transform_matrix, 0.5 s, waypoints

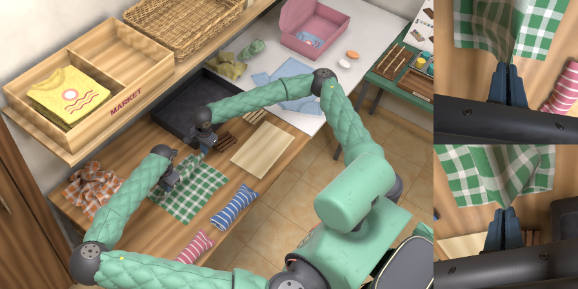R 753 -142 924, -5 0 -100, 100 8 -5, 3. L 721 103 939, -6 -1 -100, -99 -9 6, 2. Base. Camera -25 700 2474, 39 -46 -80, -73 -68 4
right matrix: -0.082 0.995 -0.049 0.753 0.997 0.082 -0.002 -0.142 0.002 -0.049 -0.999 0.924; gripper: 0.003
left matrix: 0.094 -0.994 -0.057 0.721 -0.996 -0.094 -0.006 0.103 0.001 0.057 -0.998 0.939; gripper: 0.002
base: 0.000 0.000 0.000

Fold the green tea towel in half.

right matrix: -0.082 0.983 -0.162 0.713 0.997 0.081 -0.013 -0.145 0.000 -0.162 -0.987 0.878; gripper: 0.002
left matrix: 0.094 -0.982 -0.165 0.675 -0.996 -0.093 -0.013 0.099 -0.002 0.166 -0.986 0.888; gripper: 0.000
